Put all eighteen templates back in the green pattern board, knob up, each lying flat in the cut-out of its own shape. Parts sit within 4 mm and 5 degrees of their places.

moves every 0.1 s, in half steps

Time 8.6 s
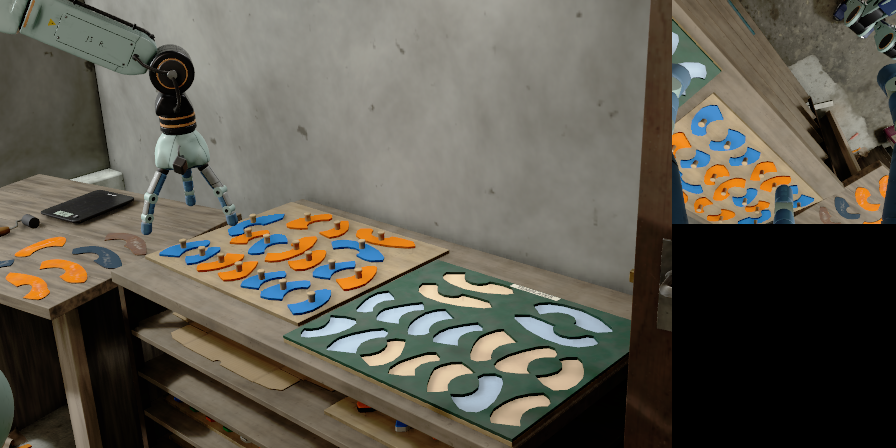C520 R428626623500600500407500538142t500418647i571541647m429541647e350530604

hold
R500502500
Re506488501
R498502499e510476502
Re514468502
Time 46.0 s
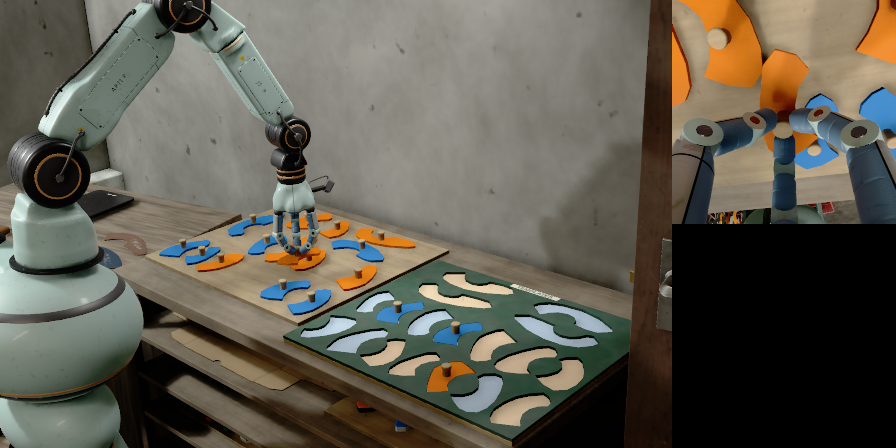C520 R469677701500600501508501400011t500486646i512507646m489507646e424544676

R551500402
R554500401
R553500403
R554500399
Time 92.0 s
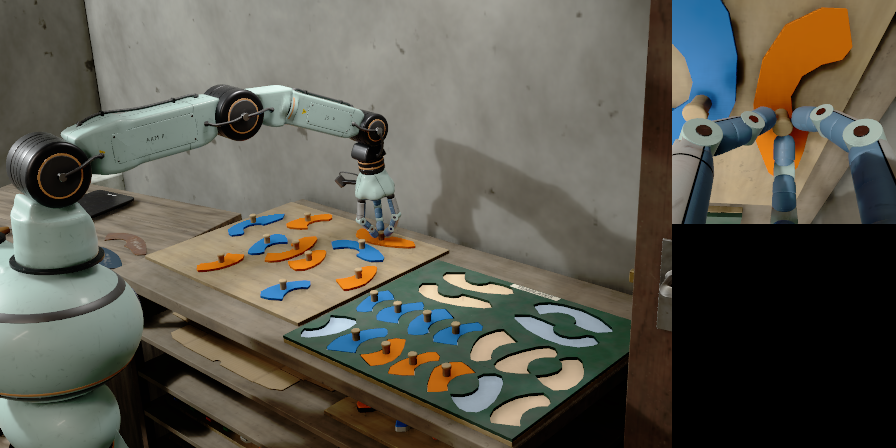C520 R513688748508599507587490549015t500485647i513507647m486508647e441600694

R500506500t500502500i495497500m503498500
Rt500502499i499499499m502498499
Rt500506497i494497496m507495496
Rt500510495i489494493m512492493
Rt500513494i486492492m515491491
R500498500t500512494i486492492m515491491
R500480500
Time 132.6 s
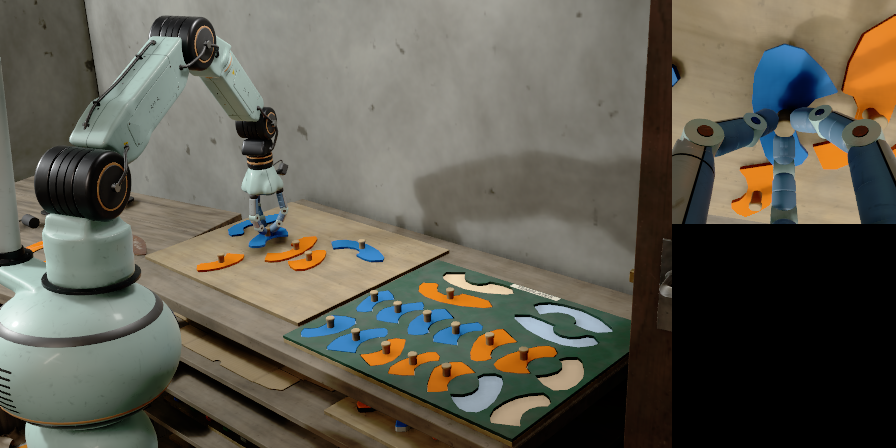C520 R447682752500600500552500414011t500486646i513507646m489506646e422564691

R536454437500486500500
R547470418500474500500i490494495m510494495
R553486408500462500500i490495495m509495495
R555496404500454500500
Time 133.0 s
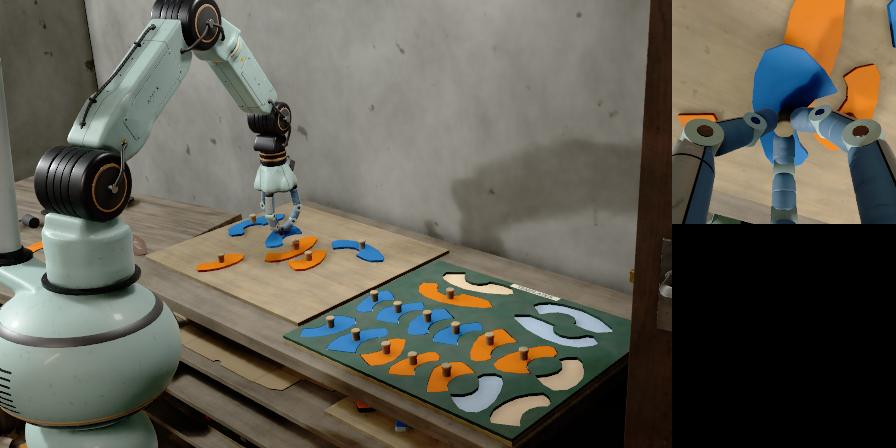C520 R457677733500600501570501428012t500486646i513507646m489506646e427553681

R555498404498450499500t500509496i488494494m511494494
R554500406498448499500t500510495i487493493m513493493
R554500406497448501500i487492493m513492492
R555500404498448499500
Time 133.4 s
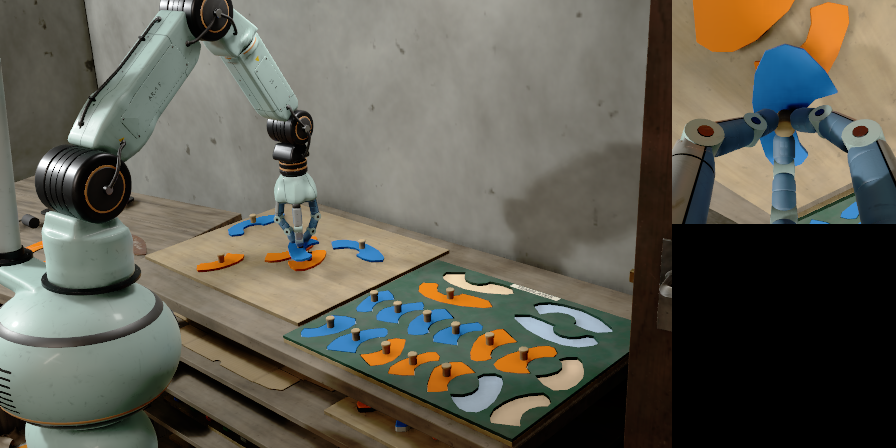C520 R469677713500600500592501460011t500487646i512507646m489506646e434547671

R552500405498448499500
R551498407498448499500
R555500404498446499500
R554500406498448499500
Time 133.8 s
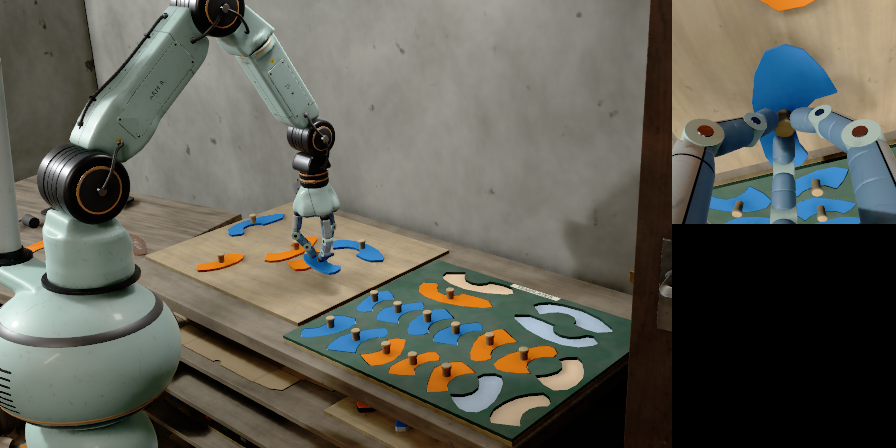C520 R481677692500600500600500498011t500487646i513507646m489506646e440544660

R554498406500448500500
R554498406500446500500
R555500404498446499500
R555500404498446499500
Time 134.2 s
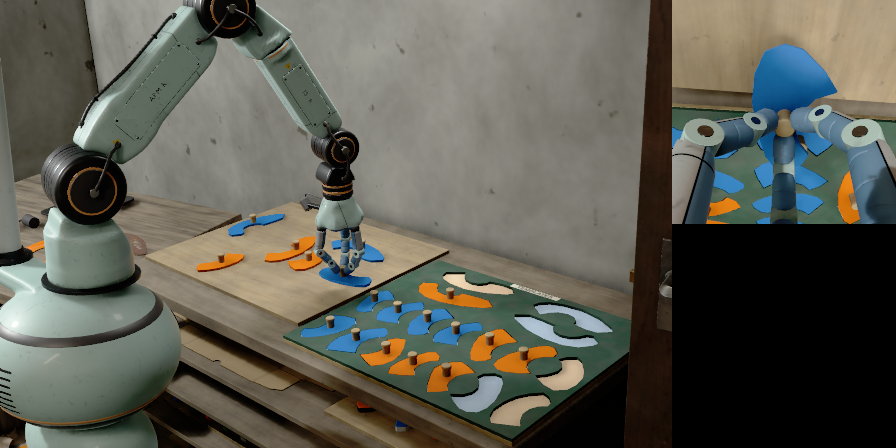C520 R493676671500600501593500538011t500487646i513507646m489506646e447543650

R554500406498448499500
R553500408498448499500
R555500404498448499500
R552500405498448499500
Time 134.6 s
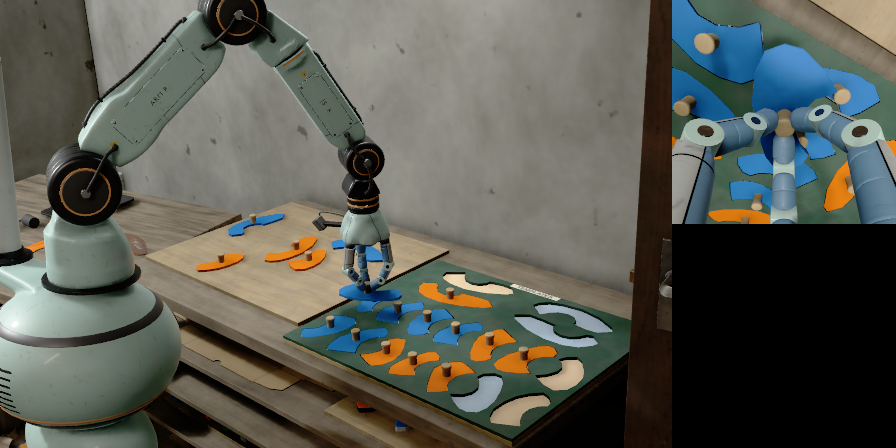C520 R504676651499600501572500570011t500487646i513507646m489506646e453544638

R553500403498448499500
R555500404498446499500
R554498406498448499500
R554498406498448499500
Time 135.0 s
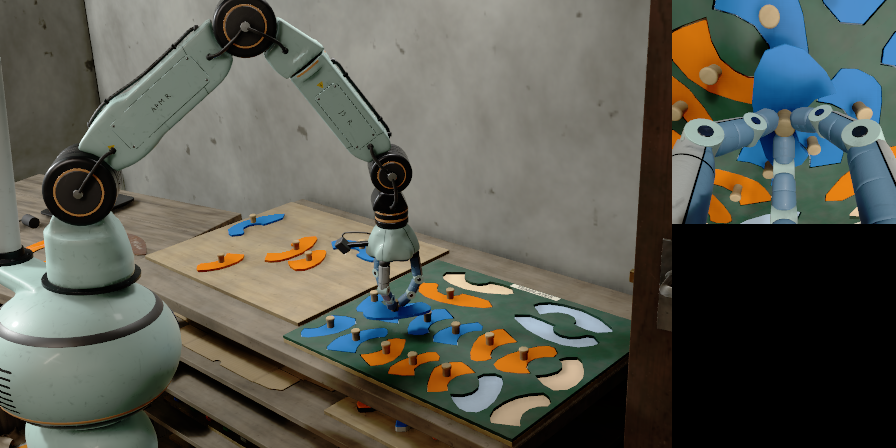C520 R516676630499600501539500592011t500487646i513507646m489506646e459547627

R551500407498448499500
R554500406499448497500
R554500406501448498500
R554500406498448499500
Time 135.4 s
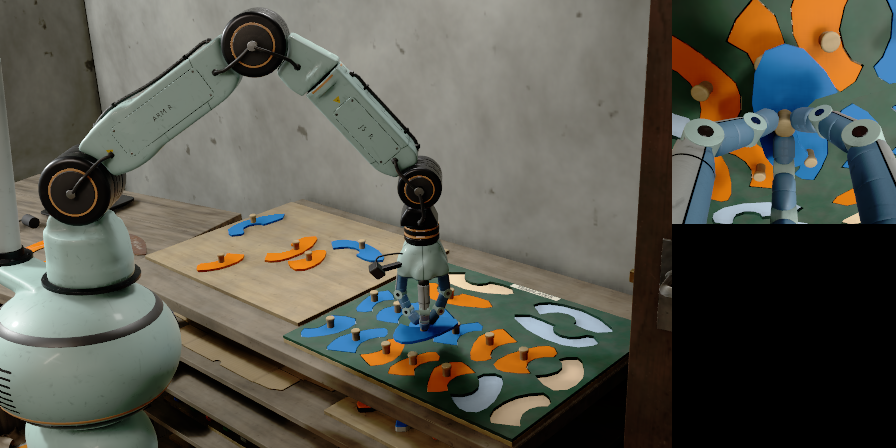C520 R528676609500600501500499600011t500487646i513507646m489506646e465553616

R554500406498448499500
R554500406498448499500
R551502407498450499500
R551508407498454499500
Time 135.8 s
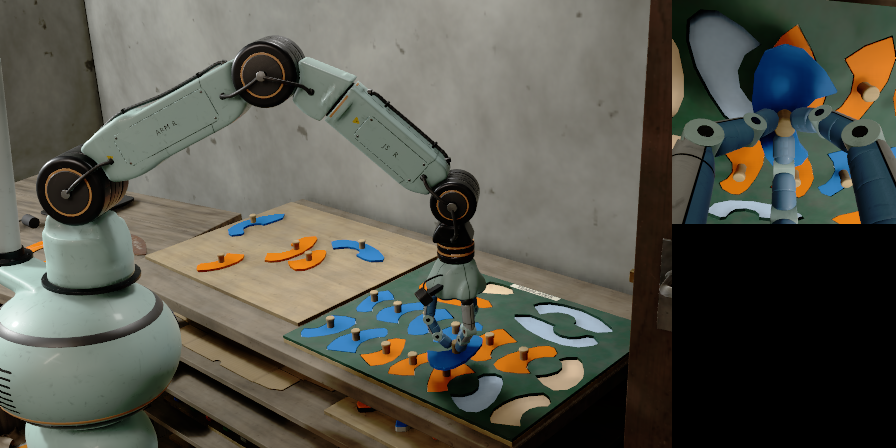C520 R540676588499600500463499593011t500487646i513507646m489506646e470563604

R547516416501464498500
R533528444501478498500
R518536469498488499500
R507524490m513493493
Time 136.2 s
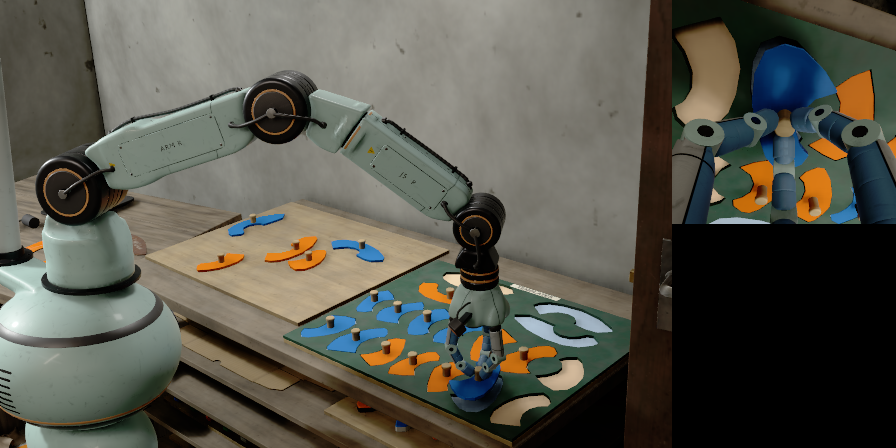C520 R546683577499600500449499586011t500487646i513507646m489506646e474575597

Rt500507496i491495495m509496495
Rt500507497
hold
hold
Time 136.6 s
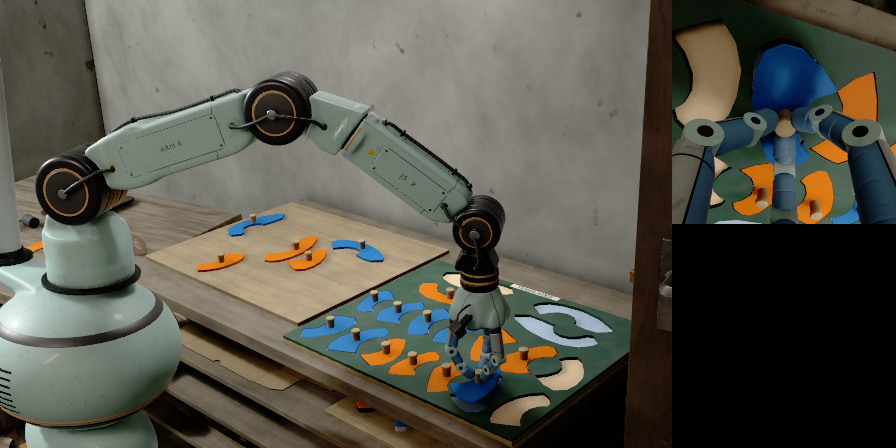C520 R546683577499600500449500586012t500486646i513507646m489507646e474576596

R503508499498502499500
R503516497498504499500
R503518499
R501516498
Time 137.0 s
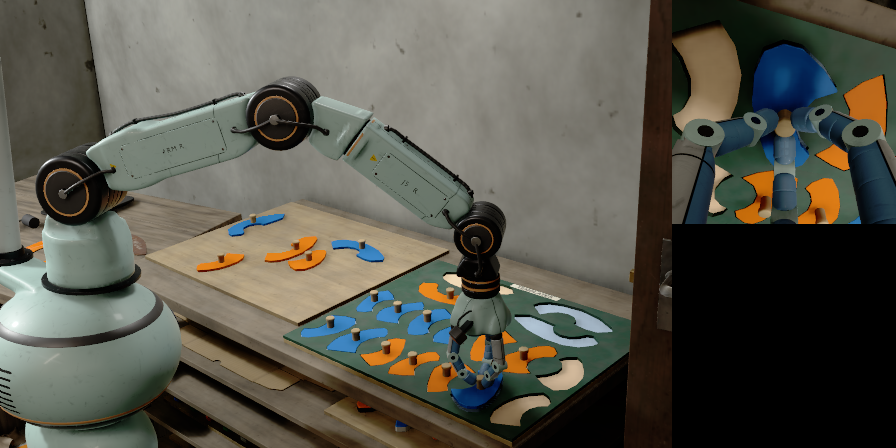C520 R547686577500600499451501587012t500486646i513507646m489507646e475578596

R498514499
R500512500
hold
R500502500
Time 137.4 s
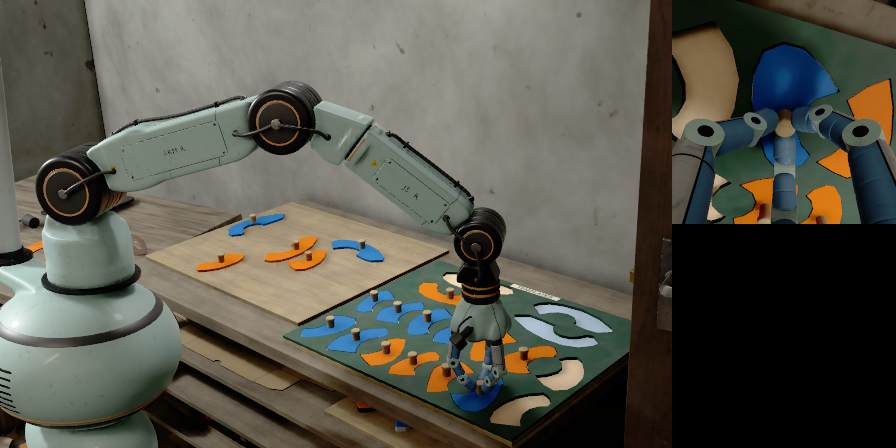C520 R547688577500600499451501587012t500486646i513507646m489507646e475579596

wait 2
Rt500504498i495497498m504497498
Rt500499500i500500501m501500500
Rt500498500i502501500m498501500
Rt500497500i503502500m497502500
Ri502501499
hold
Rt500499500m499501500
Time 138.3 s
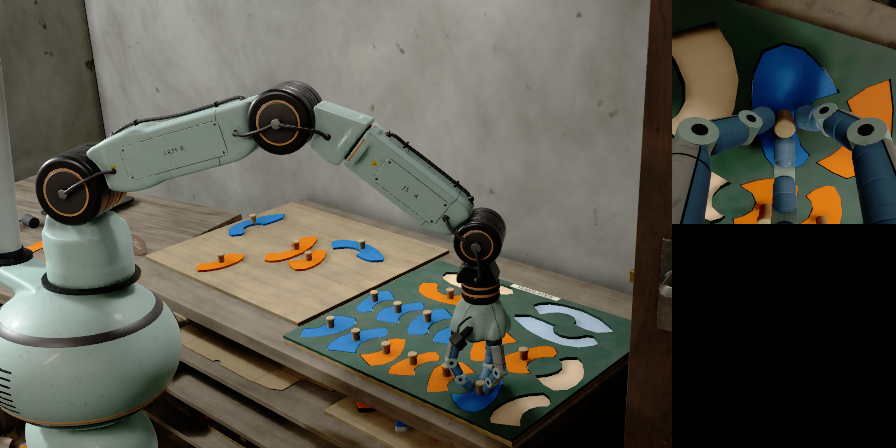C520 R546688577500600499451501587019t500483646i516509646m485509647e475579596

Rt500499500m499500500
R500488500t500496500i503502500m496502500
R499466502
R487452516
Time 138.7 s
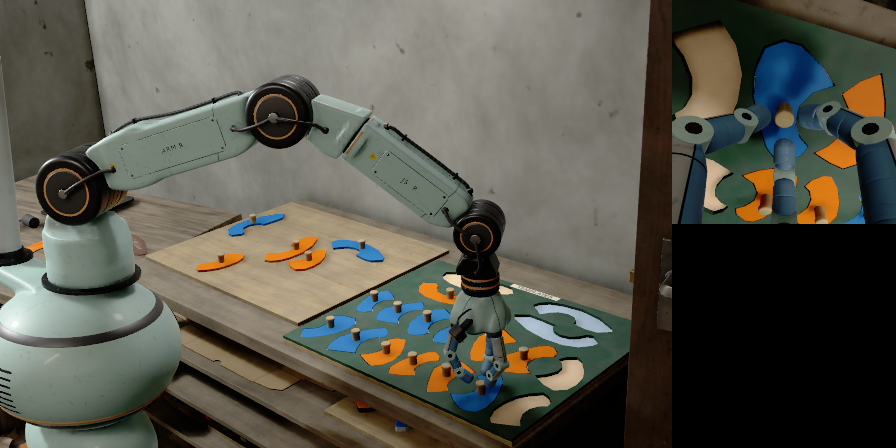C520 R546683577500600499451501587025t500479646i518510646m482511647e475577596

R464450543
R445460568500502500500
R436478581
R433492584501504503500
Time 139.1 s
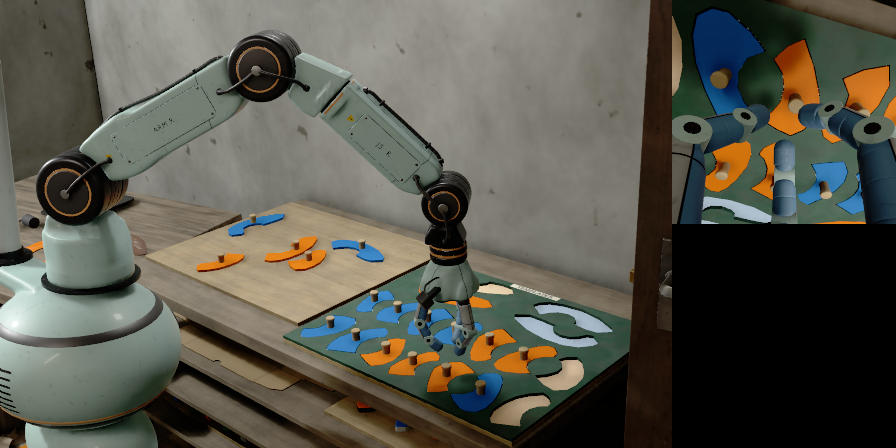C520 R534676592501600499452501588027t500479646i519511646m482511647e469561604

R430500585
R430500585501504503500
R430500585501504503500
R430500587501504503500
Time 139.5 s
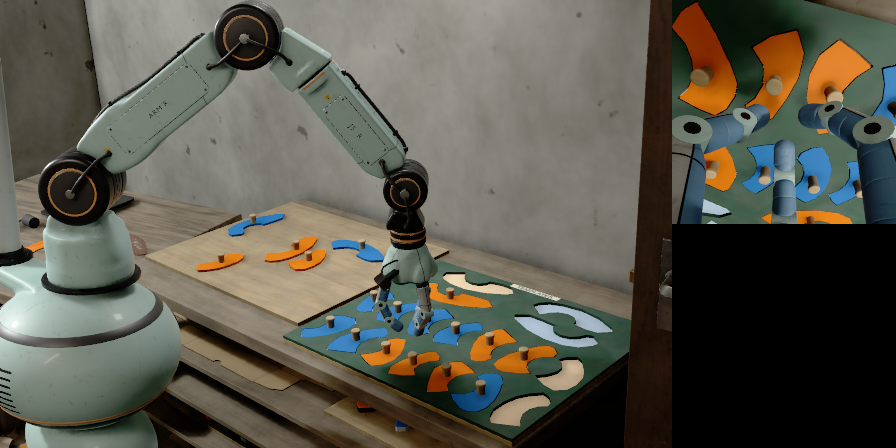C520 R519677611500600499455501589027t500479646i519511646m481511647e462550615

R430500587502504501500
R430500585502504501500
R431500584501504503500
R430500585501504503500
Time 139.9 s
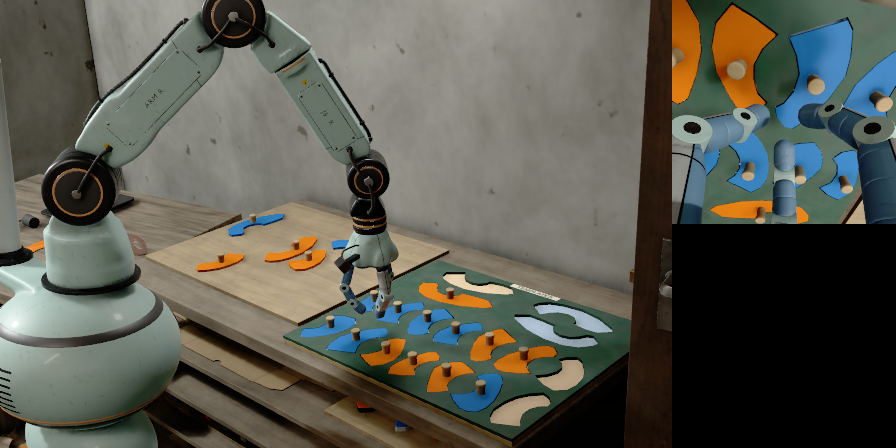C520 R503677629499600499457500591027t500479646i519511646m481511647e456543625

R430500585501504503500
R430500585501504503500
R430500587502504501500
R433500584502504501500
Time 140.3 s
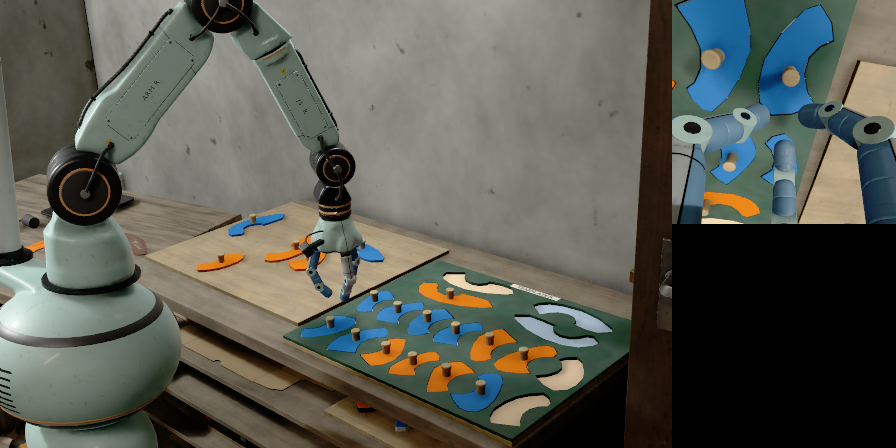C520 R490677646499600499460500592027t500479646i519511646m481511647e448539636

R431500584501504503500
R430500587501504503500
R430500587502504501500
R430500585504504502500
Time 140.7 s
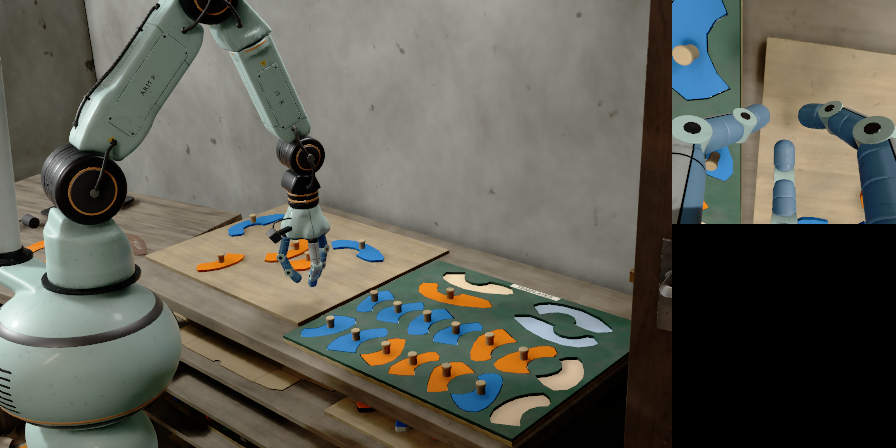C520 R472677667498600500463500593027t500479646i519511646m481511647e441536647

R432500586503504503500
R430500587501504503500
R430500587501504503500
R432500586502504501500
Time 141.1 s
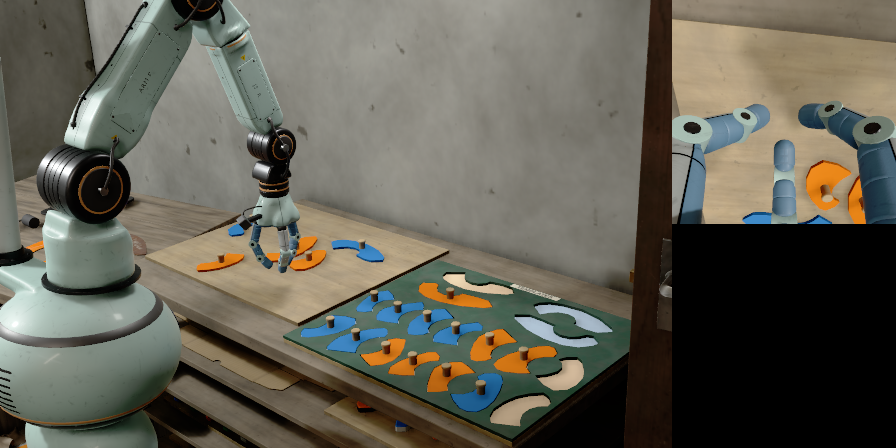C520 R457677686497600500466499594027t500479646i519511646m481511647e433536657

R433500584502504501500
R430500585501504503500
R430500587503504503500
R432502586503504503500
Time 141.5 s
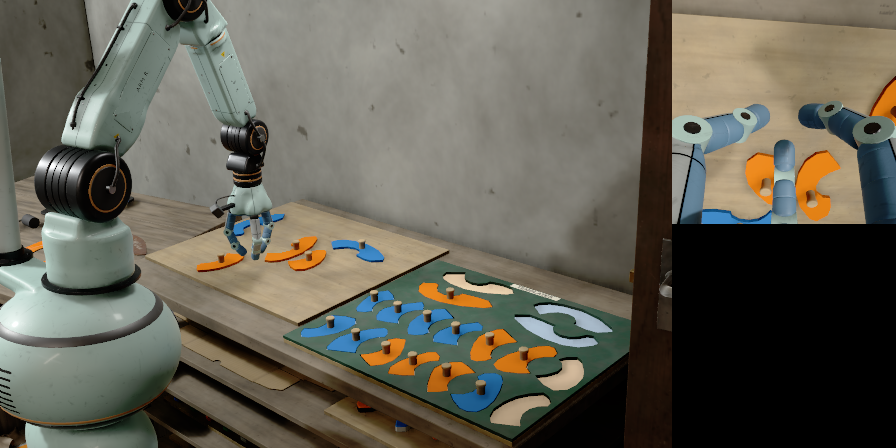C520 R442677704497600500469499595027t500479646i519511646m481511647e424537667

R431502588501504503500
R432502586502504501500
R431504584502504501500
R441508570
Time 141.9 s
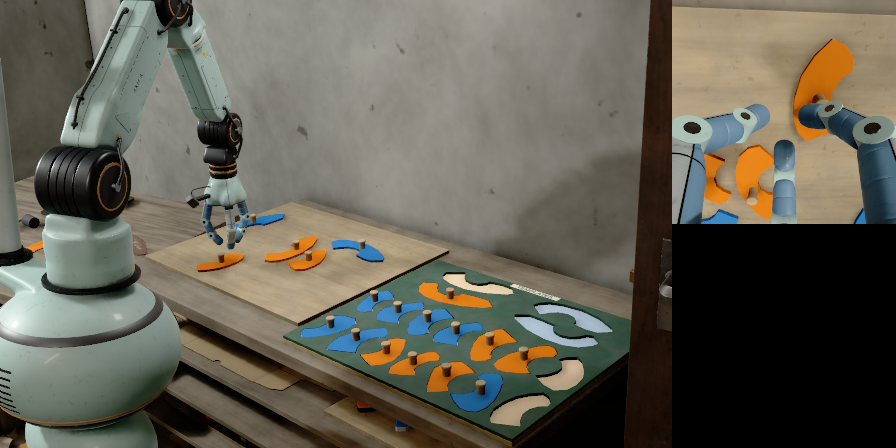C520 R427677722497600501472499596027t500479646i519511646m481511647e416541676

R456514555501502503500
R475512533
R490506513
hold
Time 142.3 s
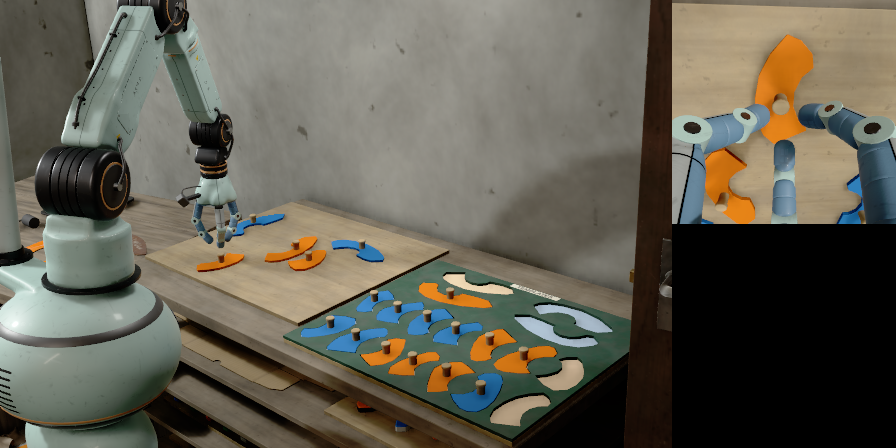C520 R422679728496600501473498596027t500479646i519511646m481511647e412545681

hold
R502522496500498500500
R500544496500496500500t500505500i496498500m504497500
R501544498
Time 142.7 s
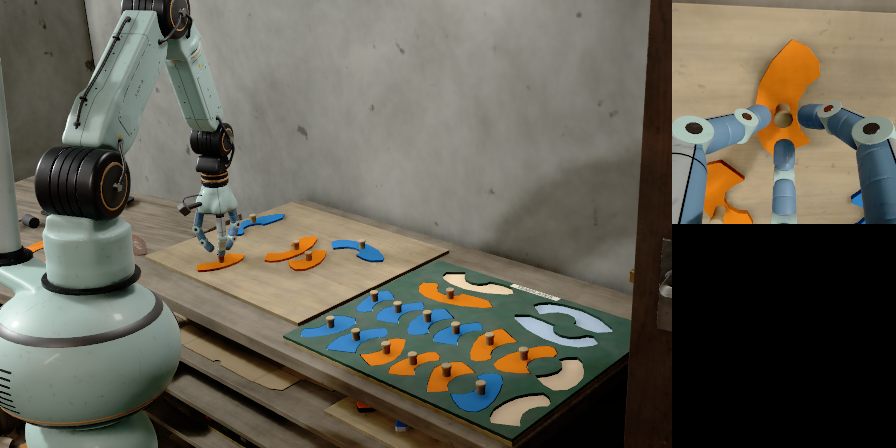C520 R422685728496600500471498596023t500481646i517510646m483510647e413548683

R500528500t500505500m504497500
R501514498t500505500i496498500m505497500
Rt500505500i496498500m505497500
Rt500502500m503499500
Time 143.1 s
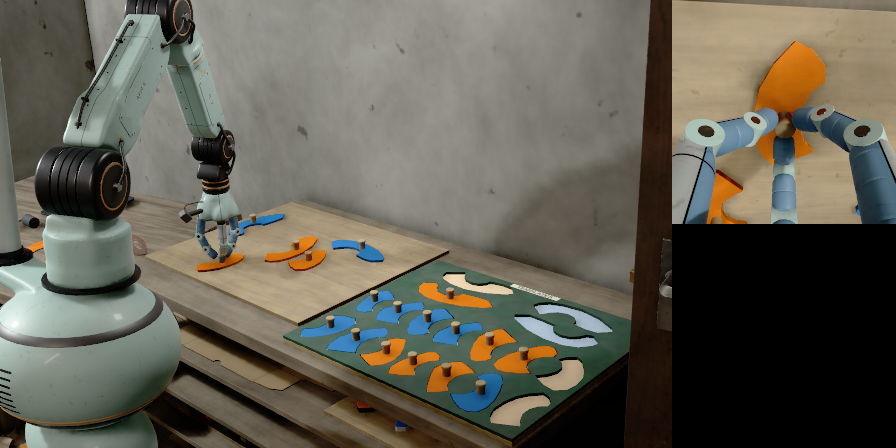C520 R422688727496600501471498596014t500486647i514508647m487508647e414550685

Ri499499499m503498498
Rt500505497i494496496m508495495
Rt500510495i489494494m512492493
R500498500t500511494i487493493m514491492
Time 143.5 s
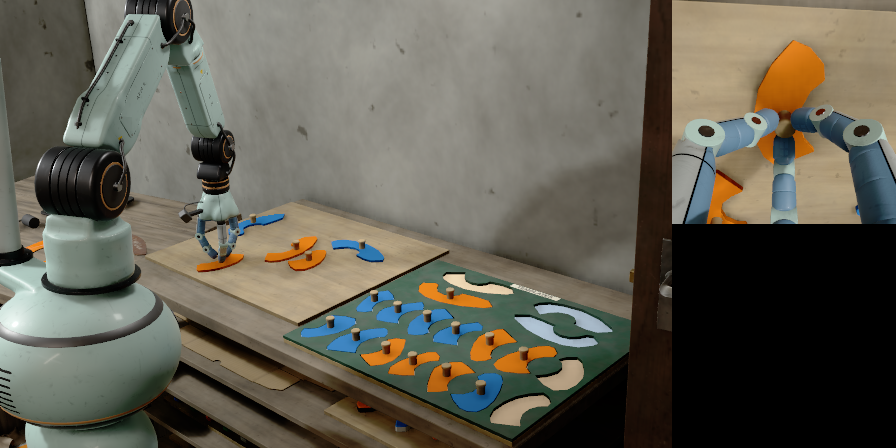C520 R422688727496600501471498596012t500487646i513507646m488507646e414550685

R500478500t500509496i489494495m512493494
R504458495t500507497i491495496m509494495
R523450471500506500500
R545454446500512500500
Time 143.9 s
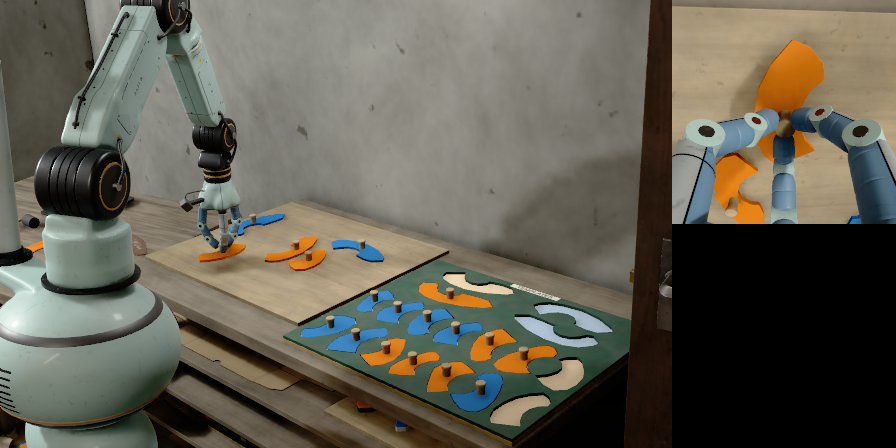C520 R425679723496600501474498597012t500487646i513507646m488507647e414545680

R561468429500524500500
R568488418498536499500
R569498416496544498500
R569498416496548498500t500509496i489494494m511493494
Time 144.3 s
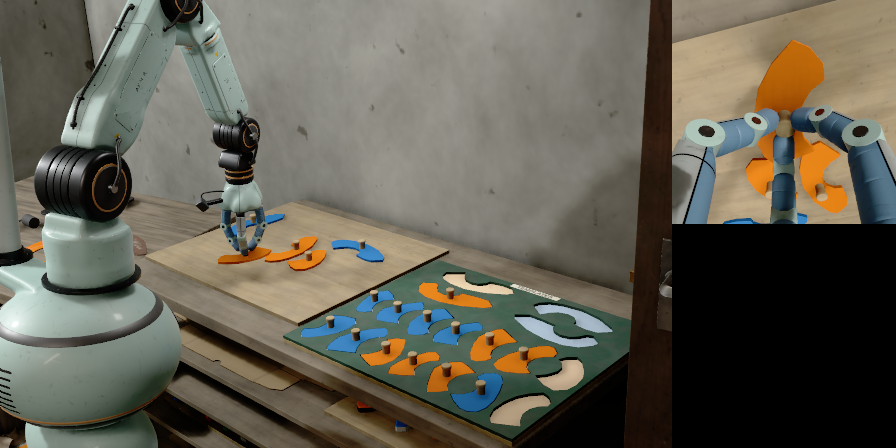C520 R440677706496600502502499600012t500487646i513507646m488507647e421538669

R569500416496548498500t500510495i488493493m513493493
R569500416496548498500i487493492m513492492
R569500416496548498500t500510495i487493493
R571500417498550499500
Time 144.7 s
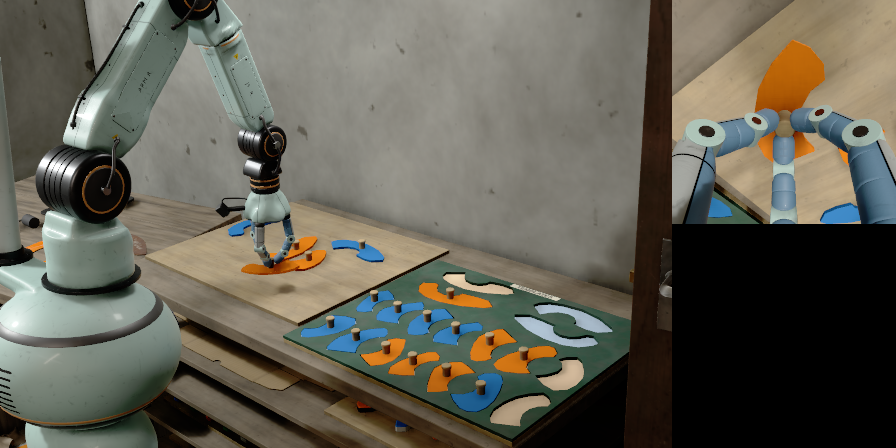C520 R455677688497600501537500593011t500487646i512507646m488506646e430536660

R569500416498550499500i488493493
R570500415496550498500t500509496i490494495m511494494
R568498418497548497500t500510495i488494493m512493493
R570498419497548497500i488493493m513492493
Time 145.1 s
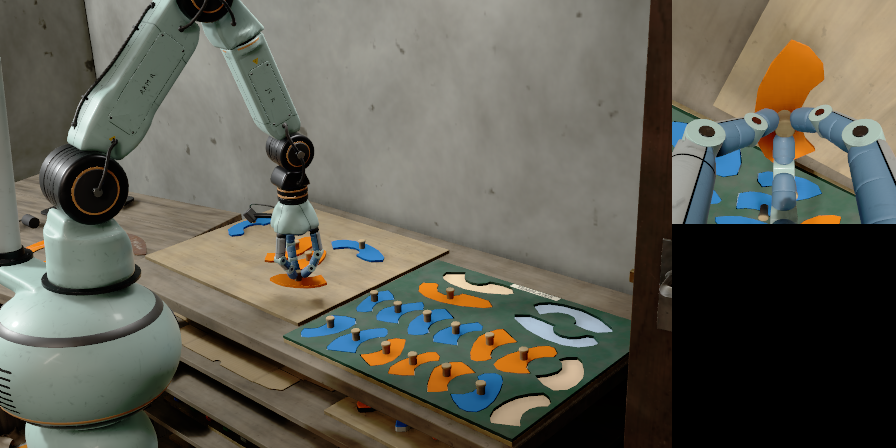C520 R471676670498600501569500572011t500487646i513507646m488507646e438536650

R570500419498548499500i487493493
R571502417498548499500
R570500415497548497500t500509496i490495495m511493494
R570500415497550497500t500510495i488494494m512493493
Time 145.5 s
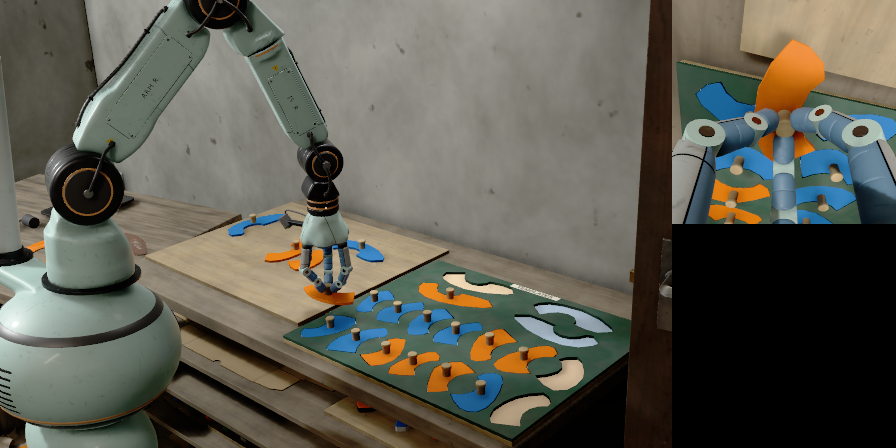C520 R486676651499600501591500542011t500487646i513507646m488507647e446537640

R571500417499548497500t500511495i488493493m513492492
R568500418498548499500
R569500416498550499500t500509496i489494494m511493494
R571500417499548497500t500510495i488493493m512492493
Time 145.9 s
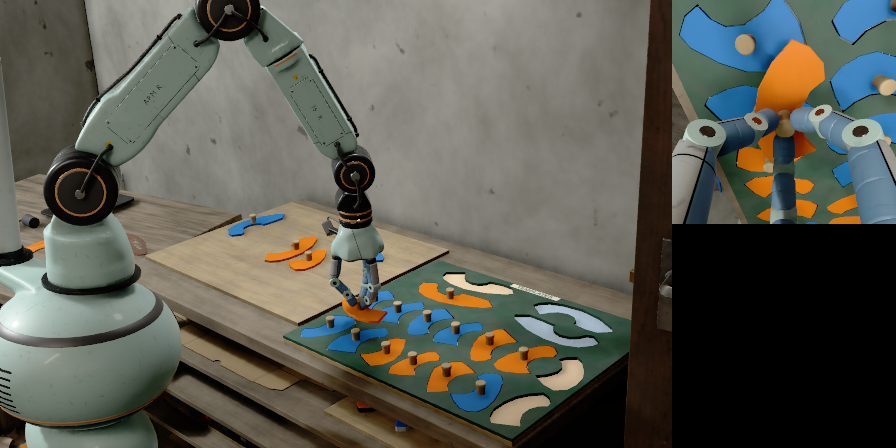C520 R501676633500600501600500507011t500487646i513507646m488507647e453541630

R569500416499548497500t500509495i489494494m511493494
R569498416499550497500t500510495i488494493m512492493
R570500415499550497500t500509495i489494494m511493493
R569500416499548497500t500507496i491495495m509494495
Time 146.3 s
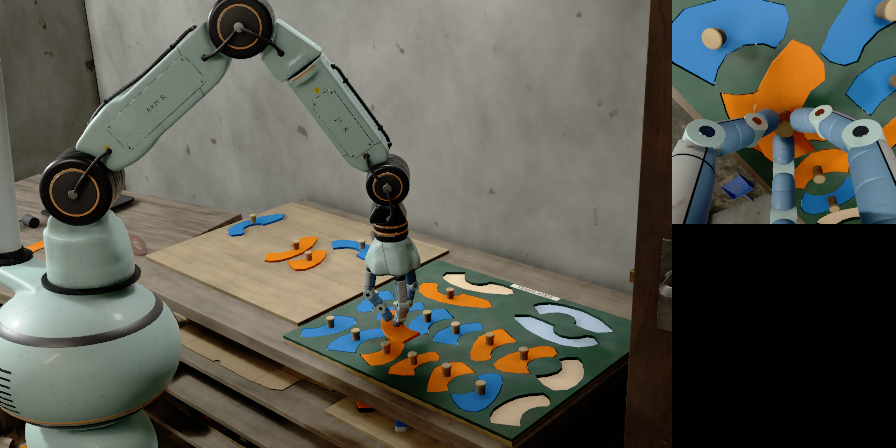C520 R516676615501600500595499470011t500487646i512507646m488507647e459546619

R571500417499548497500t500508496i490495495m510493494
R571500417499548497500t500507497i492495496m509494495
R568500418499548497500t500508496i491495495
R568500418499548497500
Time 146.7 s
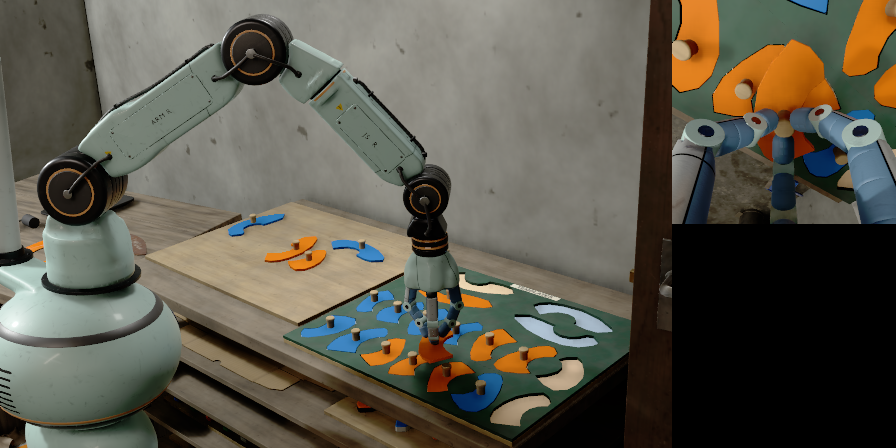C520 R532676597502600500578498437012t500487646i513507646m488506647e466555609

R569500416499548497500
R569500416502548496500t500509496i490494495m511493494
R569500416502550496500t500508496i491495495m510494495
R568502418500548496500t500509496i490494494m511493494
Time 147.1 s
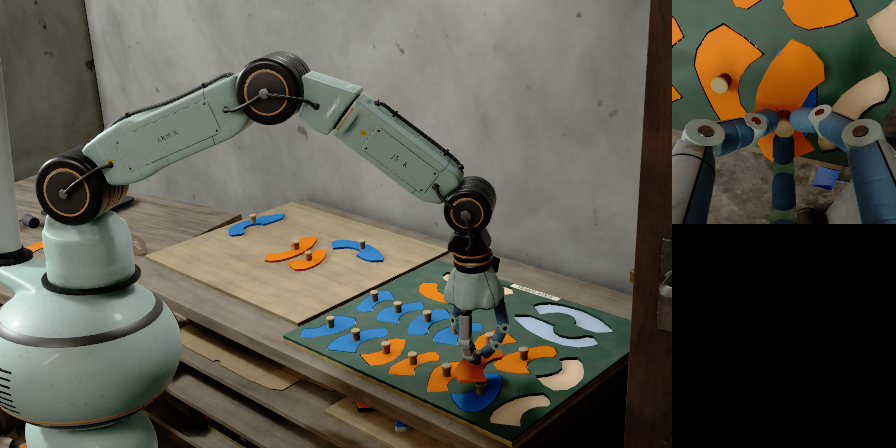C520 R547676579503600500550498413012t500487646i513507646m488506647e472568599

R567508420499542497500t500510495i488494493m512493493
R561516429501532498500t500511495i488493493m513492492
R544528449501520498500
R523534471499510497500
